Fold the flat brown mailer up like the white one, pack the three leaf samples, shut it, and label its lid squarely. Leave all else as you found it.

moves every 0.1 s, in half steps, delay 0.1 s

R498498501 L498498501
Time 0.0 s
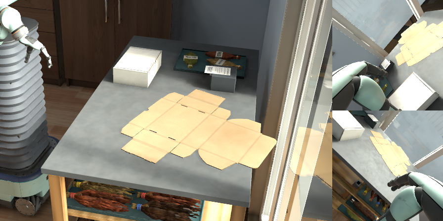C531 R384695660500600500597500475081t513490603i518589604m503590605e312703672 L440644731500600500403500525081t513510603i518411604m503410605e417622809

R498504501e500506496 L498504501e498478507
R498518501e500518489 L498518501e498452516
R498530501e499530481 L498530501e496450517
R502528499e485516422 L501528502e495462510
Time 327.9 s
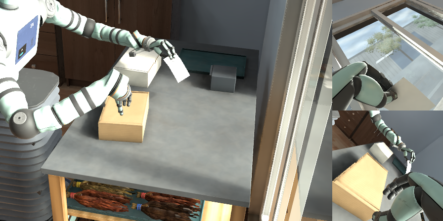C531 R473700589504598517523483596036t513515604i518563605m503563605e404685537 L513694683564552444460585534000t513466604i517458605m503455604e418695760

L442500439499538498500
L442502443500538500500
L442502443500538500500
L442504443500538500500
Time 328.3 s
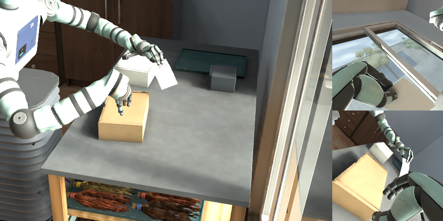C531 R473700589504598517523483596036t513515604i518563605m503563605e404685537 L501695668548550428473587542000t513466604i517458605m503455604e423687761

L443504445500540500500
L442504443500540500500
L442504443500538500500
L441504441501538502500
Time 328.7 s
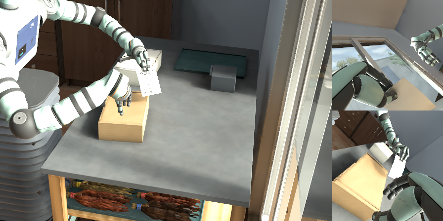C531 R473700589504598517523483596036t513515604i518563605m503563605e404685537 L488696656526550417486587547000t513466604i517458605m503455604e430681759

L445506440500538500500
L450514436500536500500
L453520434502532499500
L472514459502520499500t501492497m500502500
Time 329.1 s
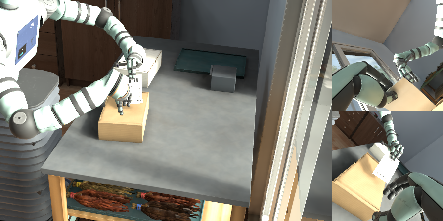C531 R473700589504598517523483596036t513515604i518563605m503563605e404685537 L475699642502549413499587549000t513466604i517458605m503455604e438679750

L491502486
hold
hold
hold
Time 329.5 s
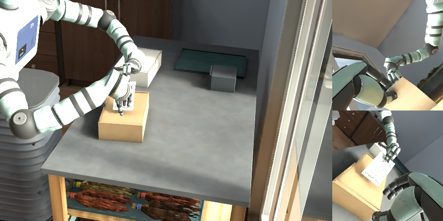C531 R473700589504598517523483596036t513515604i518563605m503563605e404685537 L471701636494550414504587550000t513466603i517458605m503455605e441680745

L498498501
hold
L499498503
hold
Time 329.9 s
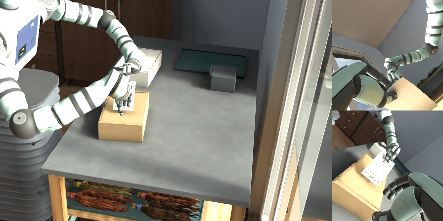C531 R473700589504598517523483596036t513515604i518563605m503563605e404685537 L471701637494550414504587550000t513466603i517458605m503455605e441680745

hold
hold
R495510538492496501500e519508521 L496516501500498500500
R491522576484490502500e536512538 L497532503500496500500
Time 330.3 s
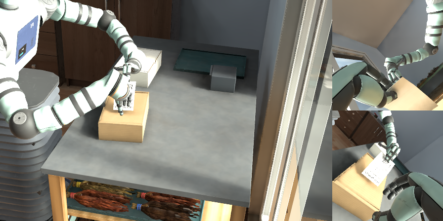C531 R473700589504598517523483596036t513515604i518563605m503563605e404685537 L472701637494550414504587550000t513466603i517458605m503455605e441680745

R490524592482486503500 L497536510503496501500
R490524592484486502500 L498536516504498500500
R490526587485490501500 L499536520506498500500
R493532584488492502500 L498534518510500498500
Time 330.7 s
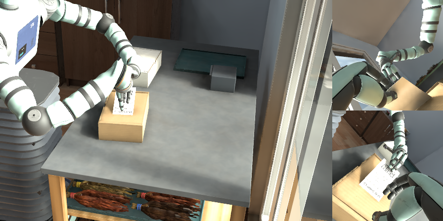C531 R472706607501600505515495599036t513515604i518563605m503563605e412687546 L472709639496551414502586551000t513466603i517458605m503455605e439684746

R496540579492494501500 L498532516516500498500
R499546569 L499530515519500499500
R499542543 L499518509
R498534516e494528524
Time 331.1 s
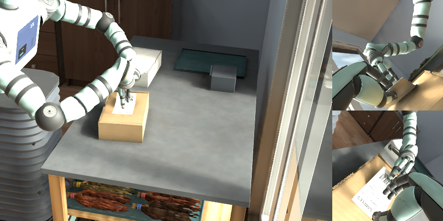C531 R471715624500600498510502599036t513515604i518563605m503563605e418691557 L472718642497560420502580560000t513466603i517458605m503455605e439682747

R497524503
R497518499
R497514499
R499516496
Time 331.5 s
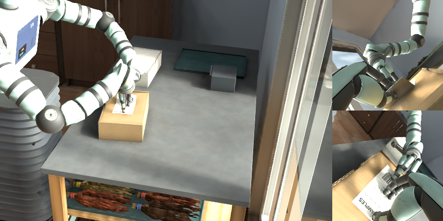C531 R472721626500600499510501599035t513515604i518563605m503563605e417695560 L472719643497561421503579561000t513466603i517458605m503456605e439682747

R499516496
R499516496496498501500m500501501 Lt501494498i500505498
Lt500498500i500502500m500501500
L498496501t500501500i500499500m500499500
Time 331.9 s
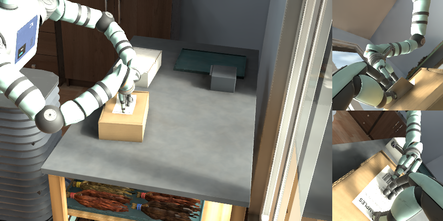C531 R472721627500600499510501600035t513515604i518563605m503563604e417695560 L472719643497561421503579561000t512466603i517458605m503456605e439682746

Ri500501501m500501502 Lt500501500i500499500m500498500
Rm500502502 Lt501502500i500498500m500497500
Rt499501500 Lt501502500i500497500m500497500
Lt501506500i500492500m500493500
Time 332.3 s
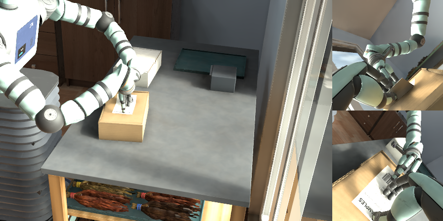C531 R472721627500600499510501600035t513515604i518562605m503562605e417695560 L472719643497561421503579561000t512468604i518457605m503454605e439682747

Ri500502501 Lt501507500i500492500m500492500
Rm501503502 Lt502508500m500492500
Lt502506500m500492501
Lt502504500m500492502
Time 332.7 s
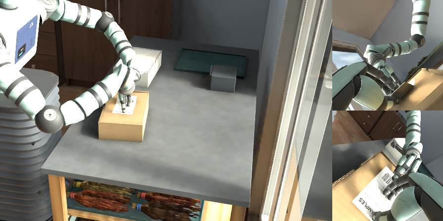C531 R472721627500600500510500600034t513515604i518563605m503562605e417695560 L471719643497561421503579561013t511475604i518449605m504450604e439682747

Ri500502500
Rm500503502 L501498502t502503501
L501498513m500494502
L502498527t502502501
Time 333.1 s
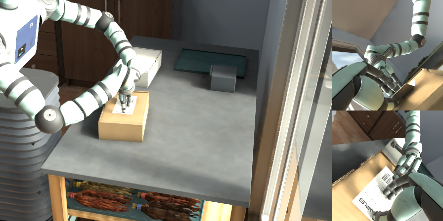C531 R472721627500600500510500600034t512516604i518563605m504563605e417695560 L471718643497561421503579561017t512477604i518448605m504446604e439682747

L502496538t502503501m500498502
R499514496 L501492547t502508500i500495500m500499500
R498500494t500499500i499499500 L501472564504498500500t502516499i500489500m500495499
R499486496i499499500m500495502 L502452572506496500500t500518499i500484500m500489499
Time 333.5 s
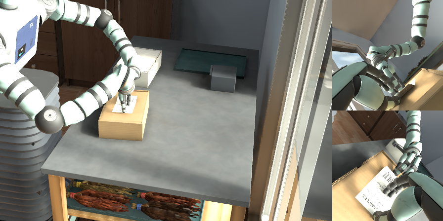C531 R471721627501600500509500600038t512516604i518565606m504569605e417695560 L472718650497561421503579561021t514478605i518447605m504442607e437680751

R500480506i500498500m500495501 L502440572506492500500t499513500i500484500m500487499
R500480522m500496499 L499436571504486500500t498505500
R497488544m500498498 L499434571500480500500i500495500
R499498558 L501434570498476501500
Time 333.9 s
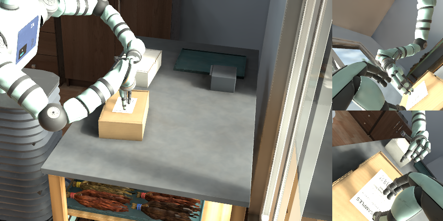C531 R472718629500600498510502600035t512516604i518564606m504564607e419693561 L473707666503565424498576564052t514494604i518430605m504430605e430667764

R499510543 L503434570500474500500
R500520517 L503440563500474500500
R498522501 L499462537500484500500
R497518497 L499486509
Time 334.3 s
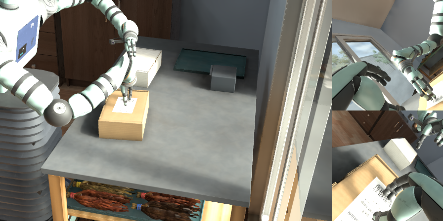C531 R472720638500600498510502600035t512515604i518563606m504563605e421694567 L474693682517565426485576563053t513493604i518428605m504428605e417655775

Rm500501500
hold
Ri501501500m500502501
R498512494
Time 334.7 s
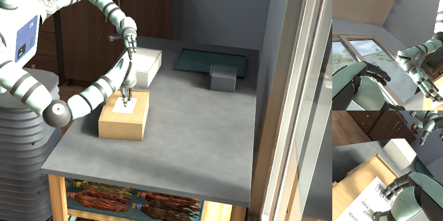C531 R472721638500600499510501600034t512515604i517562605m504562604e421694567 L474691683519564426484576563053t513493604i518428605m504428605e415654776

R498500494
R498484488498502501500t501497500i501505500m500506501
R495466459502508499500t500491500i500511500m500513501e490494468
R491452426506516498500t500489500i500511500e473494442
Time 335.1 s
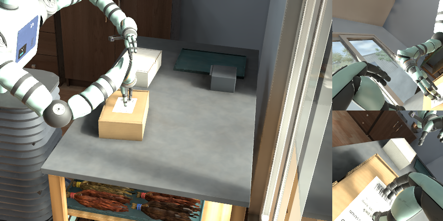C531 R472719636500600499511501599038t513514604i518565605m503566605e421694566 L475692683519564426484576562053t513493604i518428605m504428605e415654776

R488450408507518497500i500507500m500507500
R488452406510518498500 L495496498
R488454408510518498500
R489456410510520498500
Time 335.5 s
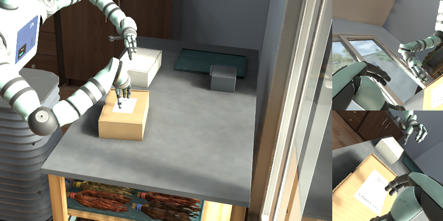C531 R470709617502600505525494597057t512505604i518574605m503575606e413692551 L474691683519564426484576563053t513493604i518428605m504428605e415654776

R487458409510520498500e450488442
R484458408510520498500e448490447
R482460408509522496500e444486449
R482464415507520497500e447486456
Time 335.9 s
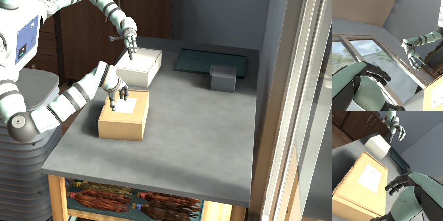C531 R467700597506599513539486591057t512504604i518574605m503575606e402689538 L474692683519564426484576563053t513493604i518428605m504428605e415654776

R488476447504512499500
hold
R500498500500500500500
hold
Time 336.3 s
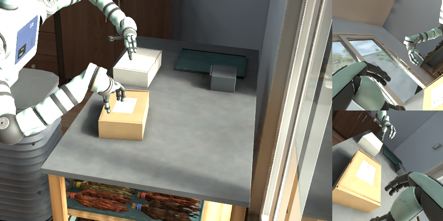C531 R466696588508599515546483587057t512504604i518574605m503575606e394687531 L474691683519565426484576563053t513493604i518428605m504428605e415654776

R498500507498498501500t500504500i500496500m500497499
R502514540494488502500t500509500i500491500m500492499
R510528576489476504500t500506500i500494500m500489500
R512532594484470504500t500505500i500494500m500495500
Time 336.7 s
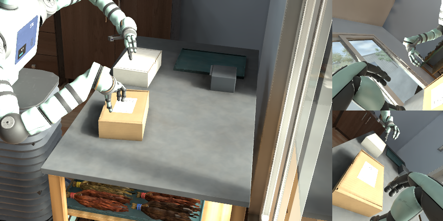C531 R466699594506599513540486590048t512509604i518569605m504570605e397687533 L474691683519565426484576563053t513493604i518428605m504428605e415654776

R511532596484470504500t500504500i500496500m500495500
R509532595486472503500t500504500e566510571
R508534593488474502500t500499500i499500500m500500501
R507534591492480501500t500504500i499497500m500499500
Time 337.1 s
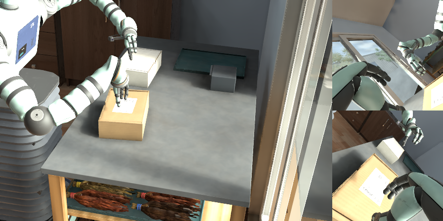C531 R469707615501600502519498598038t513514604i518564605m504564605e412688546 L475692683519565426484576563053t513493604i518428605m504428605e415654776

R507534591494486502500t500501500i500499500
R505536592t500503500i500498500
R503536587t501507499i500496499m500497499
R499530554t500501500i500501500m500499500
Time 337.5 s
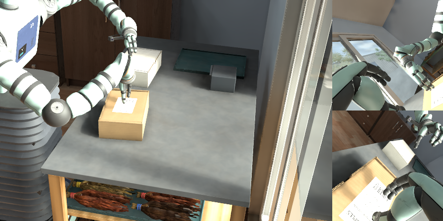C531 R471715635499600497510503599035t513515604i518563605m504563605e421690562 L474692683519565426484576563053t513493604i518428605m504428605e415654776

R499526520501500497500t500499500i500501500
R498522501m500501501e490522512
R497518497
R497514499
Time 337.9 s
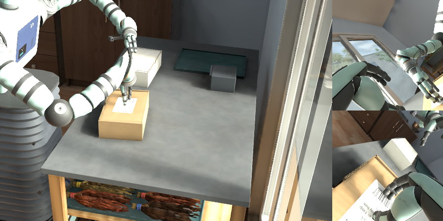C531 R472721640500600498510502599034t513516604i518563605m504562605e422694568 L474692683519565426484576563053t513493604i518428605m504428605e415654776

R499516496
R499516496m500502501
Ri500502501m500503501
hold
Ri501503502m500504502
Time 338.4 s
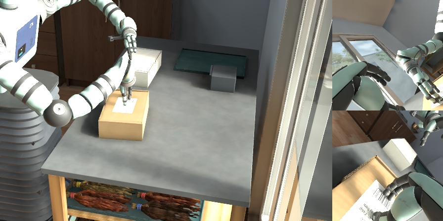C531 R472721641500600499510501599034t513515604i517561604m503561604e421695569 L474692683519564426484576563053t513493604i518428605m504428605e415654776

Rm500505502
Ri501504501
Rm500505502
Ri501505501m500505502
R498514494m500506502
R499500496i501505501
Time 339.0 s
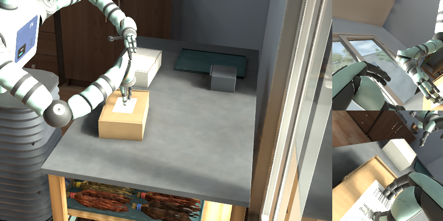C531 R472721641500600499510501599034t513515604i518561605m503562605e421695569 L474692683519564426484576563053t513493604i518428605m504428605e416654776

R498482490498502501500t500498500i501508501m500509502
R494464457502510499500t500492500i500514500m500515501
R490450423506516498500t500489500i500510499m500510499
R487448404508518499500i499505499m500504499
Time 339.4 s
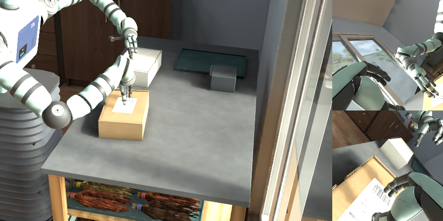C531 R471716634501600500515500599049t513512604i518572606m503573607e420694565 L475692683519564426484576562053t513493604i518428605m504428605e415654776

R488448402510520498500
R489452404510520498500e455490434
R489454404510520498500
R487454404510520498500
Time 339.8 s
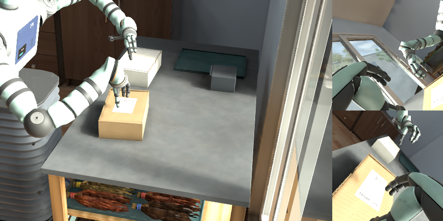C531 R469706614503600507530492595058t513504604i518575605m503575606e411691548 L474691683519564426484576563053t513493604i518428605m504428605e415654776

R483456404510520498500
R480458403509520496500
R481460411507518497500e445486457
R488476447504510499500
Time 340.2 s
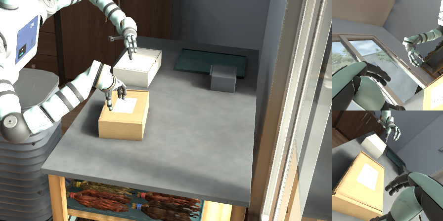C531 R466696593508599514544484589058t513504604i518575605m503575606e398687534 L474691683519564426484576563053t513493604i518428605m504428605e415654776

R495492482
hold
R501498502
hold
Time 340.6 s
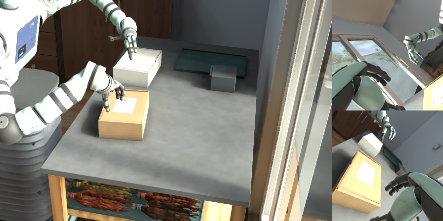C531 R465695588508599515546483587058t513504604i518575605m503575606e394686531 L475692683519565426484576563053t513493604i518428605m504428605e415654776

hold
hold
hold
hold
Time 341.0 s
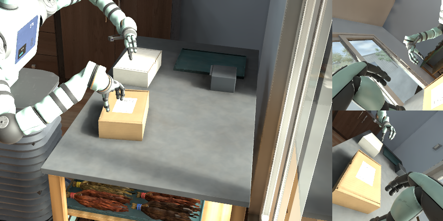C531 R465695588508599515546483587058t513504604i518575605m503575606e394686531 L474691683519565426484576563053t513493604i518428605m504428605e415654776

hold
hold
hold
hold
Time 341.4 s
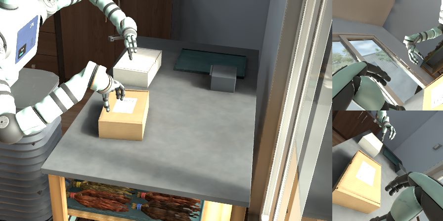C531 R465695588508599515546483587058t513504604i518575605m503575606e394686531 L474692683519565426484576563053t513493604i518428605m504428605e415654776

done
